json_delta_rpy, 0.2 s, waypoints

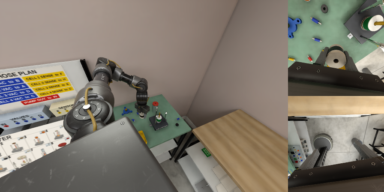R 421 -472 1320, 0 0 -100, 0 -100 0, 110. L 362 490 995, 0 0 -100, 33 -95 0, 46. Head 56 41. Camera 97 70 1633, 42 63 -65, 83 -56 0

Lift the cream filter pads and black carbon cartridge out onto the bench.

{"right": {"position": {"x": 0.5, "y": -0.2, "z": -0.3}}, "left": {"position": {"x": -13.5, "y": 6.6, "z": -57.7}, "rotation": {"roll": 0.1, "pitch": -0.1, "yaw": 0.2}, "grip": 0.33}}
